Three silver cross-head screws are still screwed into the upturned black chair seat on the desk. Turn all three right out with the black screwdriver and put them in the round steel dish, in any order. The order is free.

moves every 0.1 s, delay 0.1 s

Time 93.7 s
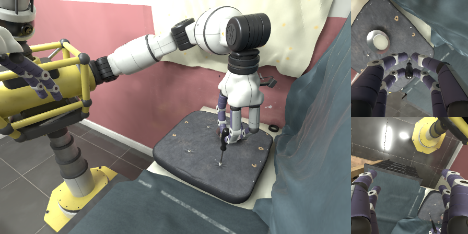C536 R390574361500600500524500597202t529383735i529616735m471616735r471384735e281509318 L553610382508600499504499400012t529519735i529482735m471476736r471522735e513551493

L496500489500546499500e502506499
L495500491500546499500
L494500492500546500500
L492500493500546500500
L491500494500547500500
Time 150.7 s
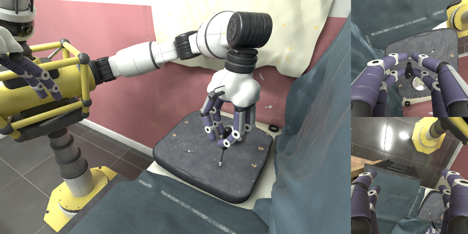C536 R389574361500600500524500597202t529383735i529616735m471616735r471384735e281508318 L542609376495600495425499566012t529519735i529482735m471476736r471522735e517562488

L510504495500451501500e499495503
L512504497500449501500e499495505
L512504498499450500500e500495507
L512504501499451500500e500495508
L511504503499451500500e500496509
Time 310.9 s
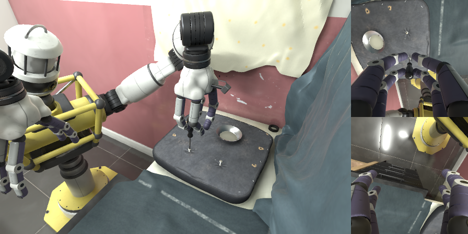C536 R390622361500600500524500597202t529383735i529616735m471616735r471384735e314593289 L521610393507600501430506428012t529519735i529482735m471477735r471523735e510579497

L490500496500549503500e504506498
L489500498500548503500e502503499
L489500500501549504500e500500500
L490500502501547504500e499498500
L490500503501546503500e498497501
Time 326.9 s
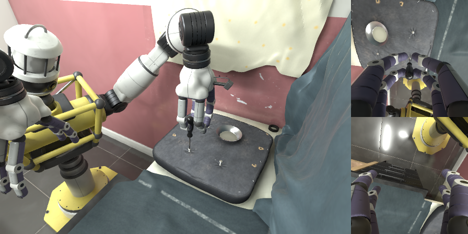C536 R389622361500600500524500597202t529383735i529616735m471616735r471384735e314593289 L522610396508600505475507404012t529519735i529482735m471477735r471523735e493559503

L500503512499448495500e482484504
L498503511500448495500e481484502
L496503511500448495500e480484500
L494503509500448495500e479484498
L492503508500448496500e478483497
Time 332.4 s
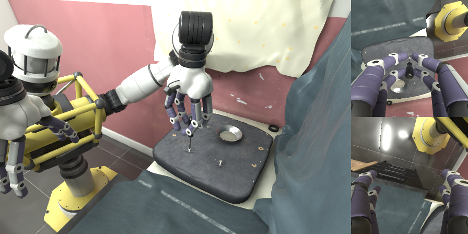C536 R389622361500600500524500597202t529383735i529616735m471616735r471384735e314593289 L511610393496600501432496573012t529519735i529482735m471477735r471523735e510579497

L503504497500483499500
L507504495500464498500
L509504494499452497500e493489506
L511504495499447497500e491487509
L512504497498448497500e491487509
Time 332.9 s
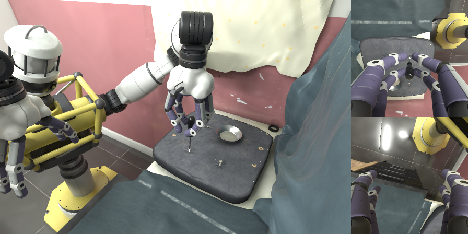C536 R389622361500600500524500597202t529383735i529616735m471616735r471384735e314593289 L513610392499600500407499537012t529519735i529482735m471477735r471523735e506573499

L513504500498447497500e491488509
L512503502498447496500e490488509
L512503503498448496500e489487508
L511503506498448496500e488486508
L510503508498448495500e488486508
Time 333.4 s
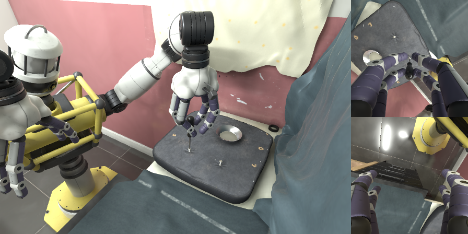C536 R389622361500600500524500597202t529383735i529616735m471616735r471384735e314593289 L519610392505600501418505443012t529519735i529482735m471477735r471523735e499565502

L507503509499448495500e487485507
L505503510499449496500e486485506
L504503512499447495500e484484505
L502503512499448495500e483485504
L499503511500449495500e482484502
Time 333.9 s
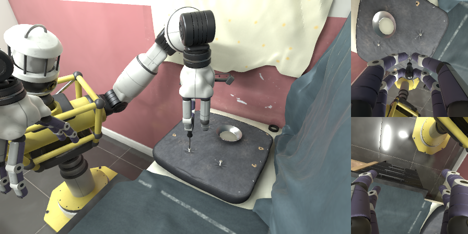C536 R389622361500600500524500597202t529383735i529616735m471616735r471384735e314593289 L522609398508599506492507401012t529519735i529482735m471477735r471523735e492558503

L497503512500447495500e481484501
L495503510500447495500e479484500
L493503509500448496500e478484498
L492504507500450496500e478484497
L491503505501451496500e479485496
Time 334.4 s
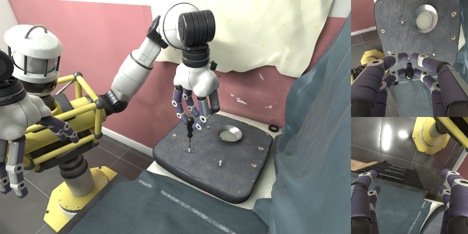C536 R389622361500600500524500597202t529383735i529616735m471616735r471384735e314593289 L520609403505599512579503438012t529519735i529482735m471477735r471523735e482550503

L490504503501451496500e485489496
L490504501501453496500e493496498
L490504500500452497500e498500499
L491504497500452497500e501501499
L491504496500452498500e502501498
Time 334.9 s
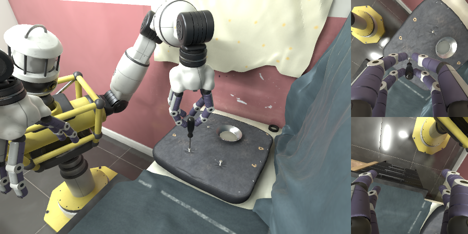C536 R389622361500600500524500597202t529383735i529616735m471616735r471384735e314593289 L514609405500599514597497523012t529519735i529482735m471477735r471523735e475545503

L492504494501452498500e502501497
L494504492501452498500e503502497
L495504491500453498500e503502498
L496504492500459498500e509507501
L498504493500466499500e518512502
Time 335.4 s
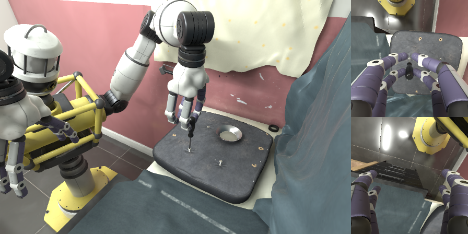C536 R389622361500600500524500597202t529383735i529616735m471616735r471384735e314593289 L509609400494599509534493594012t529519735i529482735m471477735r471523735e476546503

L500504496500479500500e517511502
L501504498500490501500e511507501
Le506504500
L501504500
hold
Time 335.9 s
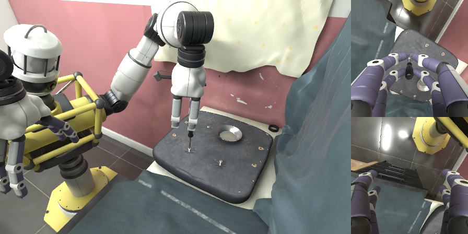C536 R389621361500600500524500597202t529383735i529616735m471616735r471384735e314593289 L509609399494600507509494599012t529519735i529482735m471477735r471523735e480548503

hold
L500502502501508501500e515512500
L501500504501520502500e532525501
L505499508501533503500e535529499
L506499510501543504500e527523498
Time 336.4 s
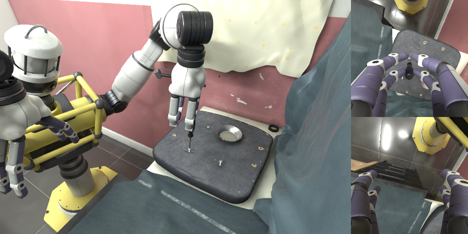C536 R390622361500600500524500597202t529383735i529616735m471616735r471384735e314593289 L509609401494599509538493592012t529519735i529482735m471477735r471523735e490556504

L506499509501548504500e520517497
L508500508502550504500e516515495
L509501506502550503500
L510501503502547503500
L510500502502544503500e505506495
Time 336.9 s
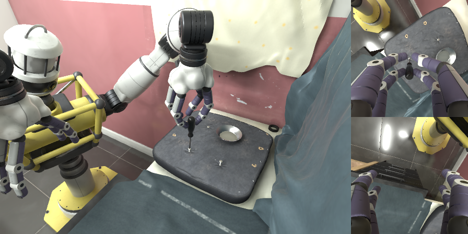C536 R390622361500600500524500597202t529383735i529616735m471616735r471384735e314593289 L514608405499599514597498524012t529519735i529482735m471477735r471523735e499565503

L510500500501544502500e500500498
L510500499501545502500e501501499
L510501497501545502500e503503498
L509501495501545502500e504505498
L508500494500545502500e506507499
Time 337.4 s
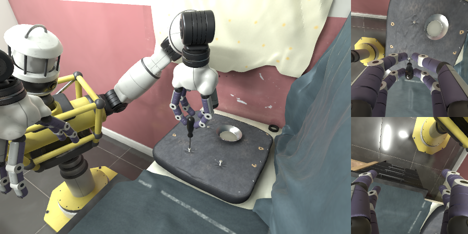C536 R389622361500600500524500597202t529383735i529616735m471616735r471384735e314593289 L520608403505599514581504442012t529519735i529482735m471477735r471523735e501567502

L507501493500546502500e509510498
L506501491500548502500e509511497
L504501490500548502500e509511496
L502501489501549503500e509511496
L500501489501548503500e509512496
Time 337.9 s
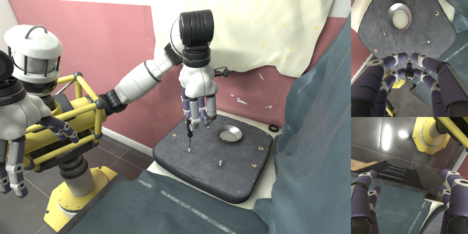C536 R390622361500600500524500597202t529383735i529616735m471616735r471384735e314593289 L522609399509599508512507401012t529519735i529482735m471477735r471523735e505572500

L498501489500548503500e509512496
L497502490500549503500e509513497
L495501491500548503500e508511497
L492500492500549503500e507510496
L491501493500549503500e505508496
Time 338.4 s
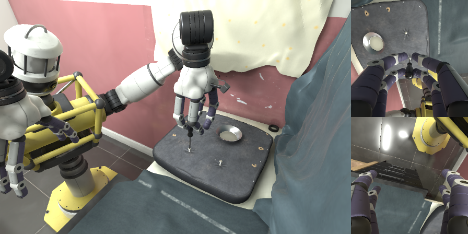C536 R389621361500600500524500597202t529383735i529616735m471616735r471384735e314593289 L520609393507600500421505439012t529519735i529482735m471477736r471523735e510579497

L490501495501548503500e504507496
L489500497501548504500e502504498
L489500499501549504500e501502500
L490501501500549503500e500499501
L490501503500548504500e498497503
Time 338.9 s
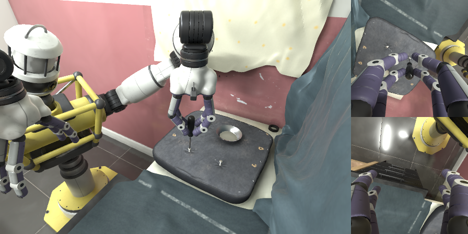C536 R390621361500600500524500597202t529383735i529616735m471616735r471384735e314593289 L515609391500600499401500517012t529519735i529482735m471477736r471523735e511581496

L490499505501547504500e496494503
L492500505501542503500e496494502
L494501505501533502500e496494503
L498502503500513501500e496494504
L501503498500489500500
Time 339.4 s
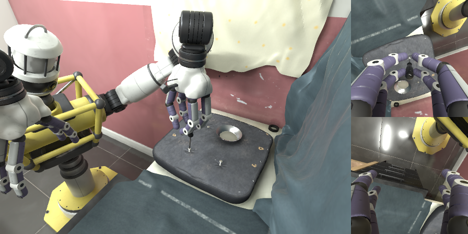C536 R390622361500600500524500597202t529383735i529616735m471616735r471384735e314593289 L510609394495600502440496580012t529519735i529482735m471477735r471523735e510579498

L506504495500469498500
L509504494500456497500e493490506
L511504495499449497500e491487508
L512503497498447497500e491487510
L513503499498446497500e491488509
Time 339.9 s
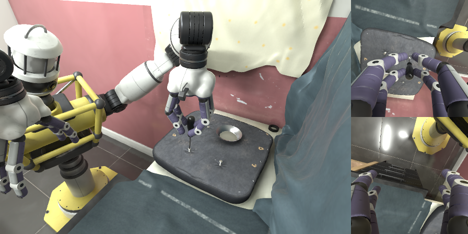C536 R389622361500600500524500597202t529383735i529616735m471616735r471384735e314593289 L515610391500600500401500514012t529519735i529482735m471477735r471523735e504571500

L512503501498448496500e490488509
L512503503498447496500e489487509
L511503505498447496500e488486509
L510503507498448496500e488486508
L508503509499447495500e487485507
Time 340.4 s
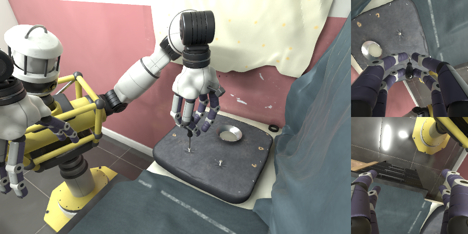C536 R389622361500600500524500597202t529383735i529616735m471616735r471384735e314593289 L521609393506600502433506426012t529519735i529482735m471477735r471523735e498564502

L507503510499447495500e485485506
L505503511499448495500e484485506
L502503512499449495500e484485505
L499503512499449495500e483484503
L498503512500448495500e481484502
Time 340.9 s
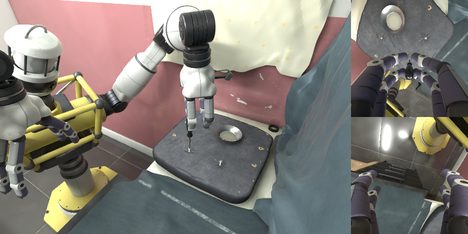C536 R389622361500600500524500597202t529383735i529616735m471616735r471384735e314593289 L522609399509599508515506401012t529519735i529482735m471477735r471523735e491557503

L496503510500448496500e480484499
L494503508500448496500e479484498
L492503508500448496500e478484497
L491503506501451496500e478485496
L490503504501451496500e482488495
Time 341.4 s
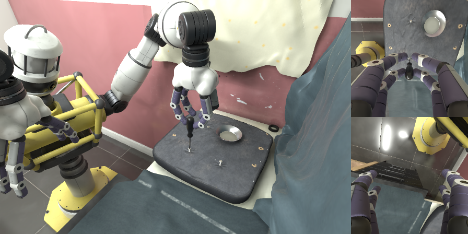C536 R389622361500600500524500597202t529383735i529616735m471616735r471384735e314593289 L518609404504599513590502457012t529519735i529482735m471477735r471523735e480548503

L490504502501452496500e491494497
L490504500500452496500e498499498
L491504498500452497500e501501498
L491504496500452498500e502501497
L492504494501453498500e503501497
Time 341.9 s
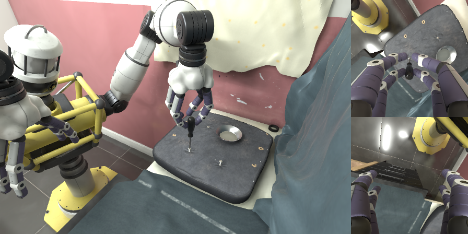C536 R389622361500600500524500597202t529383735i529616735m471616735r471384735e314593289 L512609404498599513585496552012t529519735i529482735m471477735r471523735e475545503

L493504493501452498500e503502497
L495504491500452498500e502502498
L496504492500457498500e507505500
L497504493500463499500e516510502
L499504494500474499500e519512502
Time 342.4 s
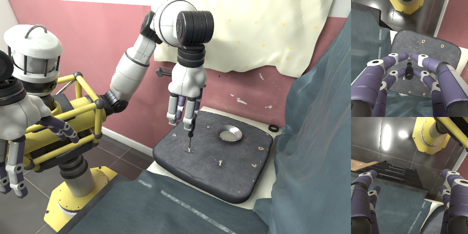C536 R389622361500600500524500597202t529383735i529616735m471616735r471384735e314593289 L509609400494599509526493596012t529519735i529482735m471477735r471523735e475545502

L501504497500487500500
hold
hold
hold
hold
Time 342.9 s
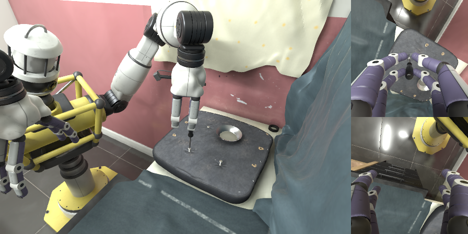C536 R389621361500600500524500597202t529383735i529616735m471616735r471384735e314593289 L509609399494600507510494599012t529519735i529482735m471477735r471523735e479548503

L501501502501511502500e522517500
L502499505501524503500e537529500
L506500509501537504500e535529499
L505498510501546504500e524521497
L507499509502550504500e518517496
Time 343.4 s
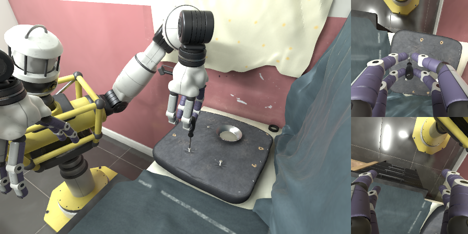C536 R389621361500600500524500597202t529383735i529616735m471616735r471384735e314593289 L510608402495599510559494581012t529519735i529482735m471477735r471523735e492558504

L509501507502550503500e516515495
L510501505502548503500
L510500504502546503500e510511495
L510500502501545503500e503504497
L510500500501545502500e501501498
